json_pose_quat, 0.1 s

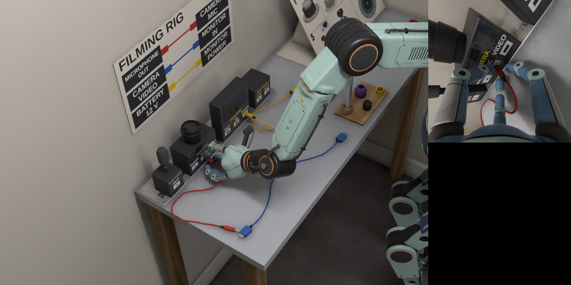R 636 227 39, 81 -34 -48, -44 18 -88, 26, tips 0 -20 147, 18 10 147, -19 12 147. Base. Camera 232 1287 1309, 24 -64 -73, -96 -25 -9
{"arm": {"position": [0.636, 0.227, 0.039], "rotation": [0.282, -0.478, 0.715, -0.425], "gripper": 0.026, "thumb": [0.000, -0.020, 0.147], "index": [0.018, 0.010, 0.147], "middle": [-0.019, 0.012, 0.147]}, "base": [0.000, 0.000, 0.000]}

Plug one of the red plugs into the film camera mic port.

{"arm": {"position": [0.636, 0.227, 0.038], "rotation": [0.299, -0.471, 0.701, -0.444], "gripper": 0.024, "index": [0.017, 0.010, 0.147], "middle": [-0.018, 0.010, 0.146]}}
